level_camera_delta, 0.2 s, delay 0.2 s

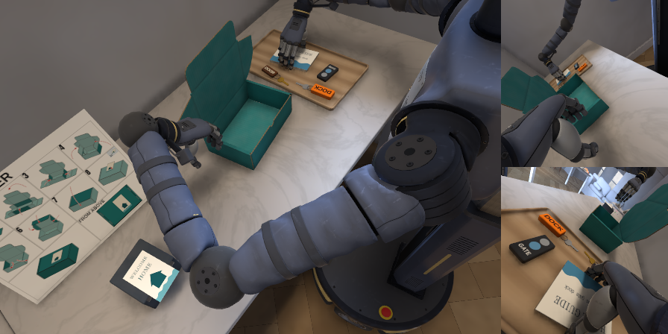R 66 793 963, -4 100 -2, -51 -4 -86, 96, tips 15 -16 122, 21 100 125, 4 101 125, -13 101 122, -27 95 107. L -193 643 454, 1 100 0, -65 1 -76, 54, tips 15 -12 125, 21 -81 125, 4 -81 126, -12 -81 121, -28 -84 110. Base. Camera 811, -11 84 53, 99 13 0

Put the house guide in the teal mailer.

R501489500500500500491t500520504i500488502m500496500r500497501l500500500 L500500500t500500500i500501500m500500500r500501500l500500500 B500500500
